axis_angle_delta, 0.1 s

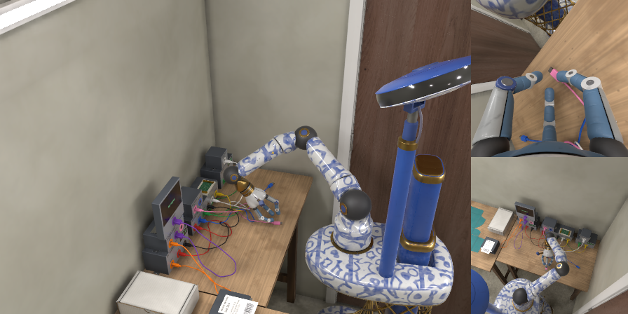R 379 -111 890, -64 -6 -76, 76 7 -64, 27, tips 0 -21 147, 19 11 147, -19 11 147. Base. Camera 140 1453 2189, 20 -82 -54, -98 -21 -4

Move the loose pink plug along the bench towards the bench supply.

position: -1.2 -0.1 -1.8; rotation: 0.22 0.97 -0.07 0.8; gripper: 2.7; thumb: 0.0 -0.1 0.0; index: 0.0 0.0 0.0; middle: 0.0 0.0 0.0
